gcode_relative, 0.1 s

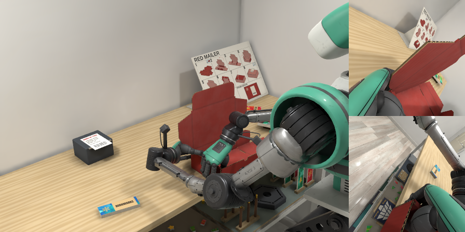R 426 103 840, 11 -1 -99, 0 100 -1, 8, tips 15 35 125, 21 58 126, 4 59 125, -12 60 121, -28 54 110. L 528 72 903, -49 -85 -21, -87 45 20, 82, tips 14 1 124, 21 -96 125, 4 -96 125, -12 -96 121, -28 -97 106. Base. Camera -409 977 1644, 70 -58 -42, -65 -76 -3

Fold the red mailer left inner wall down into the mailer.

T1 G91 G1 X0.0 Y0.0 Z0.0 A0.0 B0.0 C0.0 S0.0
T1 M100 (thumb) 2.0 13.9 -6.9
T1 M100 (index) 0.0 -7.5 -2.7
T1 M100 (middle) 1.0 -4.1 -1.2
T1 M100 (ring) 0.0 -2.1 -1.0
T2 G91 G1 X-0.7 Y0.8 Z0.1 A0.0 B0.0 C0.2 S82.4
